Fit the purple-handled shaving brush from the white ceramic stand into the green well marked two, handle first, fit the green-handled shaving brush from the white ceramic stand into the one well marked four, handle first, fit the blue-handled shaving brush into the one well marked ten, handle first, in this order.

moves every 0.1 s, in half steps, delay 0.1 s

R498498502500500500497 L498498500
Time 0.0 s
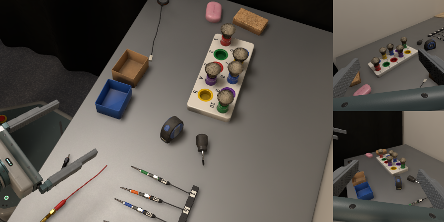C558 R459699361570522568564522426128e346734338 L502708519561526426422504437128e393741578

R508502505498500500500
R525508514496498500490
R550516527494496500500
R573526541490496503492
R592534552488494503500
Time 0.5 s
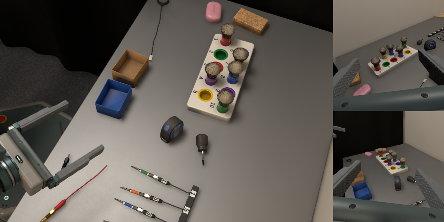C558 R466702365569524568565521427110e352734335 L502708519561527426422504437128e393741578

R600538557486494503493
R604542561486494501500 L496498502
R603544563486494501492
R601546567486494501500
R599548569484494503493
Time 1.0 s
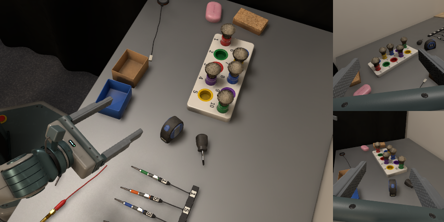C558 R489712377565532569569515429095e372733329 L502708519561527426422504437128e393741578

R597550572484494503500
R595552574484494503492
R589554576486496503500
R588556578486496501493
R582558581486496501500
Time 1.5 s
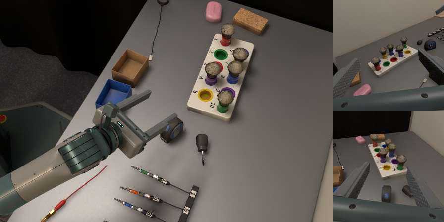C558 R509723393561540569572509431073e393731327 L502708519562527426422504437128e393741578

R578562585486494501493
R574564587486494503500
R570566589488494503493e592526560
R564568592488494503500e585532570
R557572596488496501495
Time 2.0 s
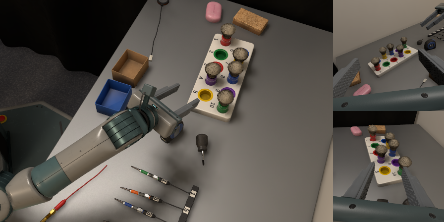C558 R526737411557548567575504434059e413734337 L502708519562527426422504437128e393741578

R549572597488496501500
R541570595490496501500
R530558582492496501500
R518546563494496500500
R509528539496498500500
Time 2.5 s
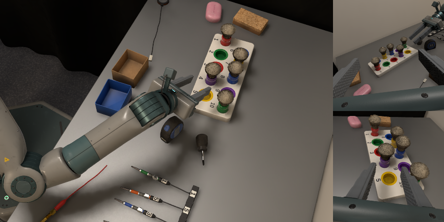C558 R535752429554553566577500436054e424741351 L502708519562527426422504437128e393741578

R503514520498500500497
R499504508498500500497
R498498502
hold
hold
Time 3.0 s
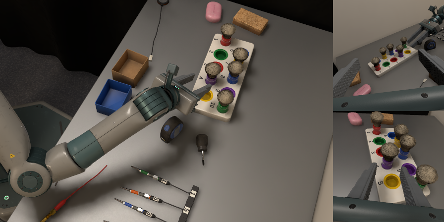C558 R535754432554554565577500437051e425741353 L502708519561527426422504437128e393741578

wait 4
R496496500
hold
R496496500
hold
hold
R505506510
R516516523
R527530540
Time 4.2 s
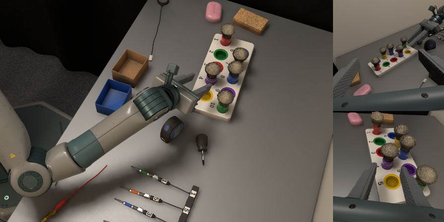C558 R536754433554554565577500437051e426742354 L502708519561526426422504437128e393741578

R538540552500502500500
R540542553
R538536552
R529530540
R522522531
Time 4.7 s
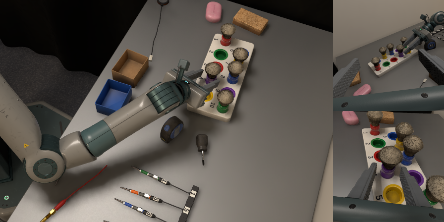C558 R544763444554554565577500436051e432745365 L502708519561527426422504437128e393741578

R513514521
R509508511
hold
hold
hold
